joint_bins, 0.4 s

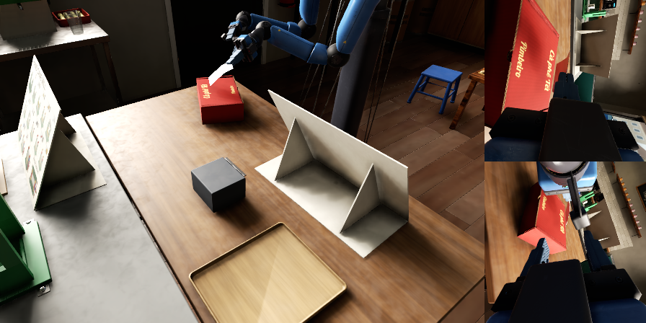R joints 14 -8 114 72 -75 -140, 496 -111 176, 55 80 -22, 38 -1 93, 60. L joints -40 7 102 -64 -77 138, 567 58 171, 83 44 -34, 41 -9 91, 0. Torso joints 650. Base. Camera 984 1235 676, -29 -72 -63, -93 37 0

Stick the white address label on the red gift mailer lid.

139 118 142 119 145 139 164 129 125 113 124 137 144 0 128 128 128 128
